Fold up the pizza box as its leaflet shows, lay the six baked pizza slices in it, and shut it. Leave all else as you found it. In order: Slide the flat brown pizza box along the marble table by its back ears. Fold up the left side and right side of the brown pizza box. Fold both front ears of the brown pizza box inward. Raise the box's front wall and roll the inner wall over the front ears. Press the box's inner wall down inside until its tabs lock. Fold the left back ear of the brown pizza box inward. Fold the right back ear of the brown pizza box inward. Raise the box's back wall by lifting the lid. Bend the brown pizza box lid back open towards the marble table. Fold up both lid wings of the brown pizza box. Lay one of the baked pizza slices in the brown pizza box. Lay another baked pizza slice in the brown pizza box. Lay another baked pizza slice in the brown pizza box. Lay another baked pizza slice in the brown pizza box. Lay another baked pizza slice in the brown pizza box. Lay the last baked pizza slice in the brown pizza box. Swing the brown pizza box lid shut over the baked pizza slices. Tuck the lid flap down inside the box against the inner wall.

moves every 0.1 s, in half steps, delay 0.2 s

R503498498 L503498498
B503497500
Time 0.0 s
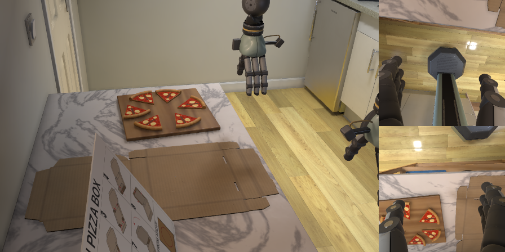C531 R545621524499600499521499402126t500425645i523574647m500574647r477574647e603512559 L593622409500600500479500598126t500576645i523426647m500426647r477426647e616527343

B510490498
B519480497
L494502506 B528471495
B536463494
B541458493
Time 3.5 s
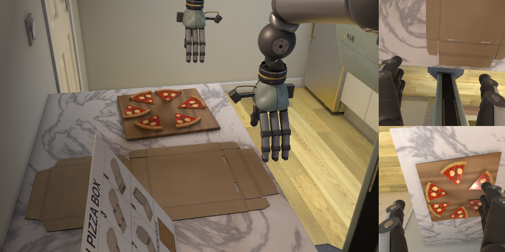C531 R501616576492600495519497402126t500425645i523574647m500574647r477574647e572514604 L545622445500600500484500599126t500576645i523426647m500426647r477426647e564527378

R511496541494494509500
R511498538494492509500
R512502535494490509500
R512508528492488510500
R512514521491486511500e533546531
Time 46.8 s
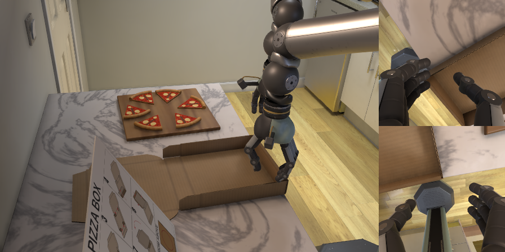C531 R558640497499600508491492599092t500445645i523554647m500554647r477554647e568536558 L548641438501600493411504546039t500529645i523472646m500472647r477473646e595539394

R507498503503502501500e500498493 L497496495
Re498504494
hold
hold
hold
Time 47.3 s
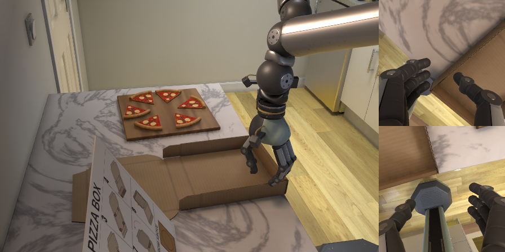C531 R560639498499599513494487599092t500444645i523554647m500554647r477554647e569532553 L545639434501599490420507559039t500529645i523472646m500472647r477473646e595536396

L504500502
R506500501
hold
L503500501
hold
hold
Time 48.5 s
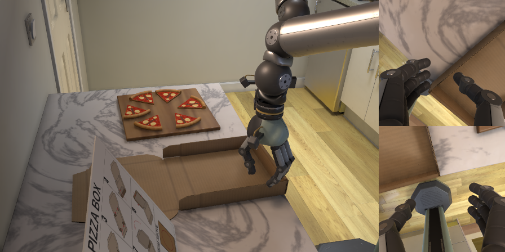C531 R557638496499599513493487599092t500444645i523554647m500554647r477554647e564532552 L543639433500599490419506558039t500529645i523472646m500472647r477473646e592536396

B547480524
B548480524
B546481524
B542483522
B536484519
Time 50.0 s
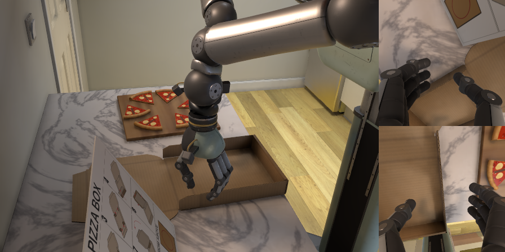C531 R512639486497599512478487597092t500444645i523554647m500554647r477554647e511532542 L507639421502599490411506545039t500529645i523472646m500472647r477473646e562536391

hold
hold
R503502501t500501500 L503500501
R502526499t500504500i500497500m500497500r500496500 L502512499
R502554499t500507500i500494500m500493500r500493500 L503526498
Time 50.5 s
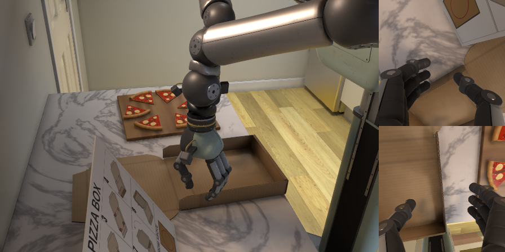C531 R511639486497599512478487597092t500444645i523554647m500554647r477554647e510532542 L507639421502599490411506545039t500529645i523472646m500472647r477473646e562536392

R502572496500498500500t500510500i500490500m500490500r500490500 L503540498
R502576496t500509500i500489500m500489500r500489500 L503546498500498500500
R503562498t500507500i500489500m500489500r500489500 L504544499
R503546498498500501500t500505500i500489500m500489500r500489500 L504538502
R503532501t500506500i500495500m500495500r500495500 L502530503
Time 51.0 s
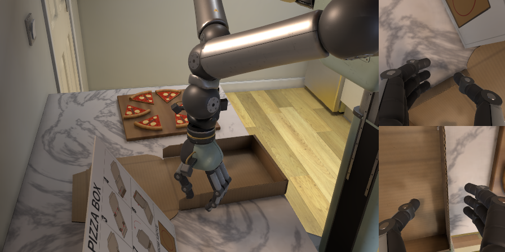C531 R511653485497599513477487596074t500453645i523545647m500545647r477544647e509542538 L507647421502599490411507545039t500529645i523472646m500472647r477473646e561541392

R504526502t500507500i500495500m500495500r500496500 L500524507500504500500
R501514502t500504500 L490514521502520499500
Rt500505500r500498500 L483506536506538498500
R500512507t500503500 L483502536506548498500
Rt500510499i500495499m500495499r500495499 L488502529506550498500
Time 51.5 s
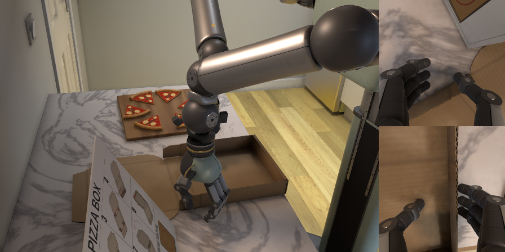C531 R512661484497599510477489597056t500461645i523535647m500534647r477534647e508547537 L506655423502600491414507550039t500529645i523472646m500472647r477473646e558546394

Rt500518497i500491498m500491498r500491498 L495502525509552499500
Rt500520496i500490498m500490498r500490498 L501502523509552499500
Rt500500502i500503501m500503501r500503501 L510502522507552500500
Rt500492503i500506501m500507501r500506501 L519502521506550501500t500501501
Rt500487504i500507501r500507501 L537500512506540501500e512504478
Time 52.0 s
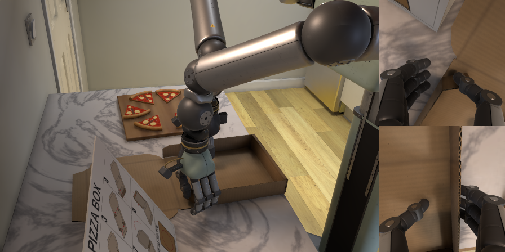C531 R512662484497599510477489597037t500473642i523528646m500528645r477528645e508548537 L504656430501600497446503584039t500529645i523472646m500472647r477473646e556545397

R502506503t500486503i500503500m500503500r500503500 L552500502503528501500
Rt500485503 L549500484500516500500t500501500
Rt500484503m500499500 L537500473500506500500
Rt500483503i500499500r500499500 L521500474
Rt500482503 L509500482t500499500
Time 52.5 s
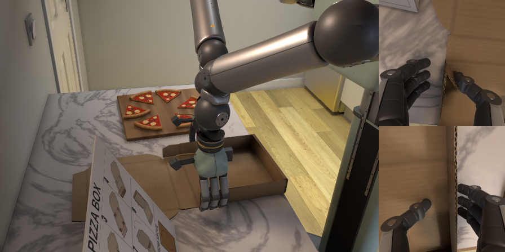C531 R511661485497599511477489597043t500472643i523534647m500534646r477534646e508548537 L513657432500600500477500597040t500530645i523472646m500472647r477473646e560543391

Rt500482503 Lt500497499
Rt500483503 L499498498t500495499
Rt500483502 L488500515500498500500
Rt500482502 L472498531500496500500t500494499
L457486526500490500500t500495499
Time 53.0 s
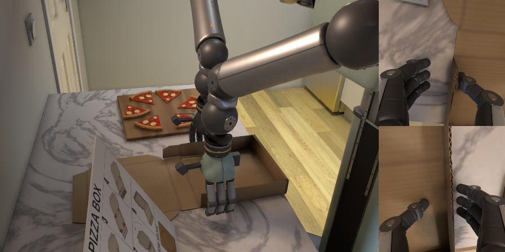C531 R511661485497599511477489597047t500468644i523533647m500533646r477533646e508547538 L515657429500600500477500597043t500533645i523472646m500472647r477473646e563543388

Rt500481502 L451474513500486500500t500498500
L463458503500486500500t500501500
Rt500480502 L483450497500492500500
L496466493500496500500
Rt500480501 L499486496
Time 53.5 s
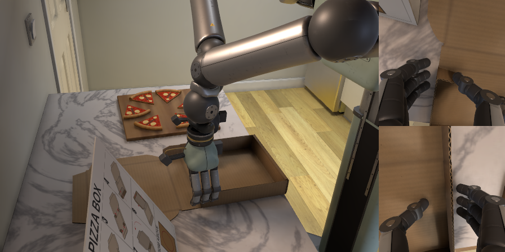C531 R511661485497599511477489597047t500468645i523533647m500533646r477533646e508547538 L506652434500600500468500595038t500528645i523472646m500472647r477473646e558542395

Rt500480501
hold
hold
hold
hold
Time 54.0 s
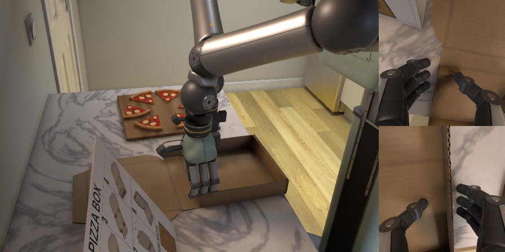C531 R511661485497599511477489597049t500466645i523533647m500533646r477533646e508547538 L505647433500600500467500594039t500529645i523472646m500472647r477473646e559540395

L502500496
hold
Rt500482501
hold
Rt500483501
R505504497 L510498508499486503500
R505490497 L527496525499462506500
R505470497t500487501 L544494540500440507500
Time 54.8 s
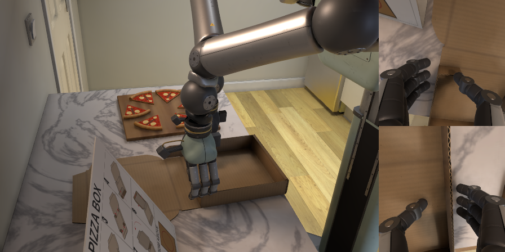C531 R511661485497599511477489597049t500466644i523533647m500533646r477533646e508547538 L505648433500600500467500594039t500529645i523472646m500472647r477473646e559540395

R503448498t500501500 L556490551499424510500
R501440502501502502500t500511500 L563488559501416512500e501510494
R494442509501510502500t500513499 L564490563503414512500e497510499
R486456512501518502500 L556492561505412511500e489516512
R477476516502526503500t500506499 L546494561507412510500e483518521
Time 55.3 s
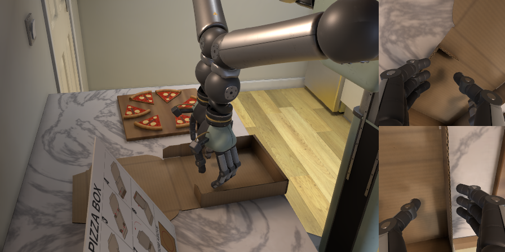C531 R511652484497599512478488597060t500455646i523533647m500533646r477533646e509542539 L516646443493600498421495562039t500529645i523472646m500472647r477473646e561542391

R472492516501532504500 L531498561509412511500e478516532
R472496516501532504500 L516500559511414509500e475498546
R472498516501532504500 L507502560513414508500e473496554
R473500518502532506500 L501500562513412508500e474494558
R477500516502530506500 L500502560513414508500e476492562
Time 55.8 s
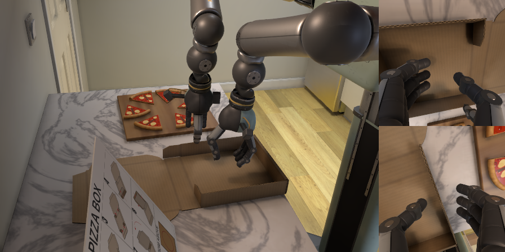C531 R505646488497599513502487599050t500465645i523533647m500533646r477533646e509539543 L526645460485599496402484485039t500529645i523472646m500472647r477472646e556544399

R475500512502530506500 L498502559514412510500e478502560
R475500512502532506500 L498502559517412511500e482498563
R473500511500532507500e502496499 L498502559517414511500e483502557
R473500511500530507500e503486493 L500502560518416509500e487498564
R473498511502530506500e503488493 L501502559518416509500e489498563
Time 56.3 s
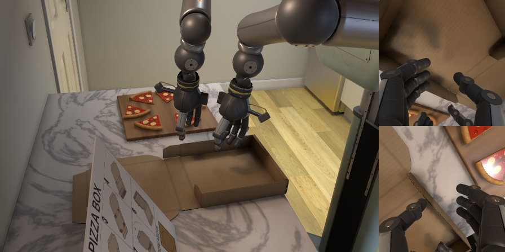C531 R497646492496599515532486594050t500465645i523533647m500533646r477533646e508540545 L525646477480598495446484417039t500529645i523472646m500472647r477472646e549543416

R477498508501528504500e499500496 L500502550517424511500e492510553
R478498507501524504500e499506498 L500502543516438509500
R486500504501518504500e499506498 L500500529511458505500
L502498511504482502500
L503498501501496502500
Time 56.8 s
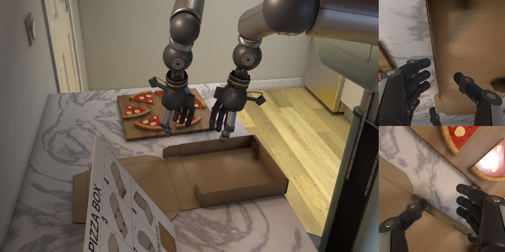C531 R490646495496599517556488582050t500465645i523533647m500533646r477533646e509538545 L524646492475597494516498401039t500529645i523472646m500472647r477472646e546544431

L503498498
hold
hold
R503504501 L503520501t500499500i500501500m500502500r500501500
R504508502 L502542503t500496500i500505500m500505500r500505500
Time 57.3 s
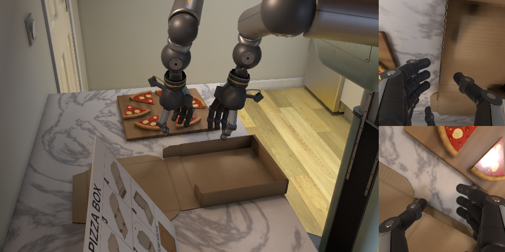C531 R489646495496598517559489580050t500465645i523533647m500533646r477533646e509538545 L524646493475597494524500403039t500529645i523472646m500472647r477472646e546545432

R504510502 L502550506m500505500
R506508501 L503544505t500496500i500505500m500505500r500505500
R504510499 L504526502t500496500i500505500m500505500r500505500
R503510498 Lt500496500i500505500m500505500r500505500
R503514498 Lt500496500i500505500m500505500r500505500
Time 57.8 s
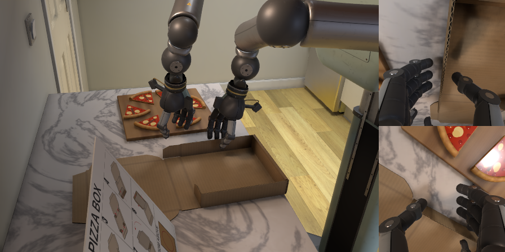C531 R489649496496598517559489580050t500465645i523533647m500533646r477533646e508540545 L524656494475597494524500403031t500526645i523477646m500477647r477477646e545552435

R503516498 Lt500496500i500505500m500505500r500505500
R502518496 L502498499t500496500i500505500m500505500r500505500
R502516496 Lt500496500i500505500m500505500r500505500
R503512498 Lt500496500i500505500m500505500r500505500
R504508495500496500500 Lt500496500i500505500m500505500r500505500
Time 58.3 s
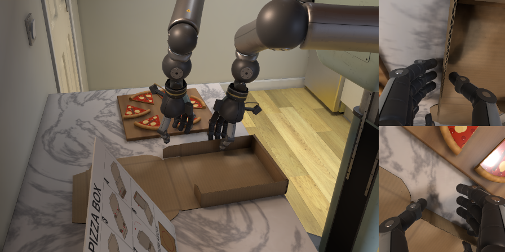C531 R489653495496598517559489580050t500465645i523533647m500533646r477533646e508543544 L524657494475597494524500403018t500521645i523484647m500484647r477484646e545553435

R502504477501480497500 Lt500496500i500505500m500506500r500505500
R499500460503460493500 Lt500496500i500505500m500506500r500505500
R500498457503450491500 Lt500496500i500505500m500506500r500505500
R503498464502446489500 Lt500496501i500505500r500504500
R508500473501446490500 Lt500499500i500501500m500501500r500501500
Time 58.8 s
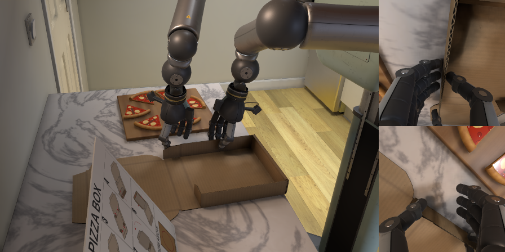C531 R489655491496598517546487588050t500465645i523533647m500533646r477533646e508544538 L524657495475597494524500403005t500515645i523491647m500492647r477492647e545553435

R514500481502446492500 Lt500494497i500502498m500503497r500502498
R523500487502446492500t500499501 Lt500489494i500505497m500507496r500505497
R532500493502452492500 Lt500486493i500506497m500508496r500507497
R541500514503464493500e497500517
R544500533502478496500e493502536 Li500507497m500508497r500507497
